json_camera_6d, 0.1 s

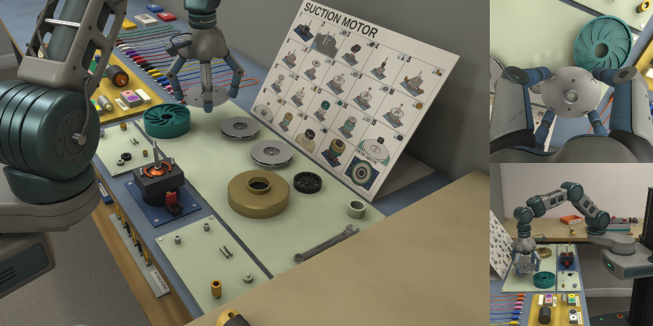R -90 -164 1025, 0 81 58, -12 -58 81, 104, tips 0 -62 157, 62 0 157, 0 60 157, -61 0 157. Base. Camera 1349, 1 -81 -58
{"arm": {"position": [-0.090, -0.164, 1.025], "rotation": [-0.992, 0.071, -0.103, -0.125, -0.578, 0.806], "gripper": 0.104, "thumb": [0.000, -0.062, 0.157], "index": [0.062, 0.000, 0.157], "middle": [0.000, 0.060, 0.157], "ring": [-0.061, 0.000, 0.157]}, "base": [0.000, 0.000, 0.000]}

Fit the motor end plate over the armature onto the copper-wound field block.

{"arm": {"position": [-0.104, -0.149, 0.970], "rotation": [-0.997, 0.039, -0.072, -0.081, -0.580, 0.811], "gripper": 0.089, "thumb": [0.000, -0.051, 0.157], "index": [0.044, 0.000, 0.156], "middle": [0.000, 0.044, 0.155], "ring": [-0.044, 0.000, 0.156]}, "base": [0.000, 0.000, 0.000]}
